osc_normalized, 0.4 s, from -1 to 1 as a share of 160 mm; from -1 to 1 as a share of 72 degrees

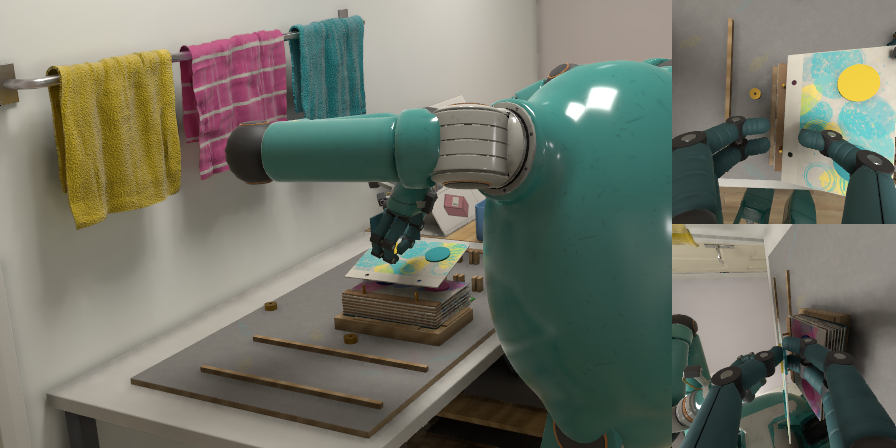R 468 29 142, -32 87 -37, 10 -36 -93, 0, tips 0 -7 144, 12 6 146, -12 7 146. L 334 125 151, 31 12 -94, 34 -94 -1, 27, tips 0 23 130, 12 -21 131, -12 -21 131. Base. Camera -927 1153 655, 78 -57 -26, -60 -80 -7

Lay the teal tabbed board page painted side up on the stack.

[-0.024, 0.072, -0.048, 0.002, -0.007, 0.010, 1.00, 0.000, 0.000, 0.000, 0.000, 0.000, 0.000, 0.000, 0.000, 0.000, 0.000, 0.000, 0.000, 0.000, 0.000, 0.000, 0.58, 0.000, 0.000, 0.000, 0.000, 0.000, 0.000, 0.000, 0.000, 0.000, 0.000, 0.000, 0.000]
